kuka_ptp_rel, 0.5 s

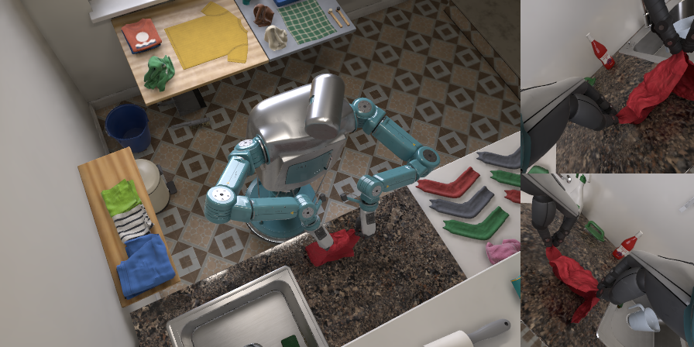R joints 137 42 -116 127 78 -59 81, 449 -113 1118, 0 9 -100, 98 19 2, 0, tips 15 36 125, 21 48 125, 8 48 125. L joints 92 28 -74 119 57 -93 80, 465 43 1084, 0 -9 -100, -99 13 -1, 0, tips 16 -36 125, 21 -49 125, 6 -47 126. Torso joints 321. Base. Camera 661 -498 2539, -36 18 -92, 40 92 3

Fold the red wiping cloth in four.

R: PTP_REL {A1 3.69, A2 -0.63, A3 4.22, A4 -0.98, A5 8.08, A6 -2.50, A7 0.55}
R: GRIP(0.2)
L: PTP_REL {A1 5.53, A2 5.78, A3 7.06, A4 5.24, A5 10.97, A6 -3.51, A7 1.56}
